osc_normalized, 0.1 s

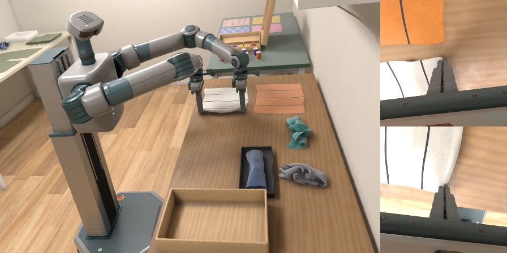R 485 231 30, 0 0 -100, -6 -100 0, 3. L 706 215 28, 0 -1 -100, -6 -100 1, 2. Base. Camera 710 -1421 895, -15 85 -50, 99 10 -13

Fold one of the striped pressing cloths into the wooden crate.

[-0.001, 0.002, 0.063, 0.000, 0.000, 0.000, 1.00, 0.001, 0.002, 0.063, 0.000, 0.000, 0.000, 1.00, 0.000, 0.000, 0.000]
